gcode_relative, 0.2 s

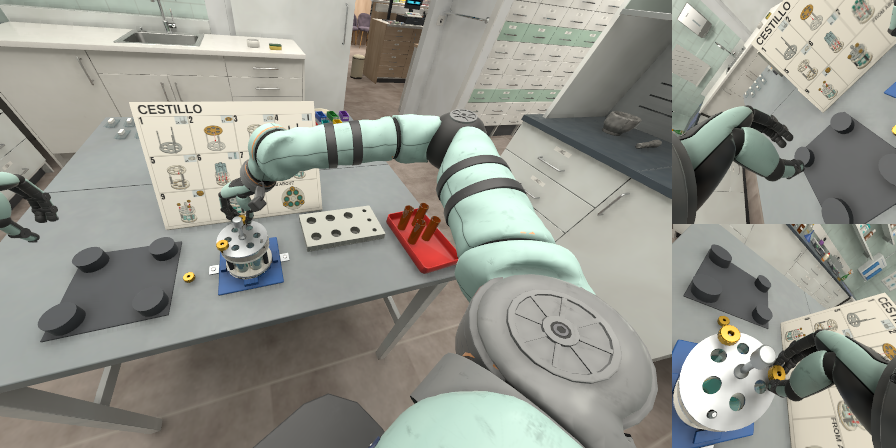R 540 -138 114, -1 0 -100, 82 58 -1, 15, tips 11 26 104, 20 54 105, 6 54 104. L 588 135 202, 0 0 -100, -94 34 0, 28, tips 13 -19 105, 20 -59 106, 5 -60 106. Base. Camera 142 -53 495, 52 -47 -71, -60 -79 9

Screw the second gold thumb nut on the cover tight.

T1 G91 G1 X0.1 Y0.9 Z0.8 A0.2 B-0.2 C-20.5 S0.4
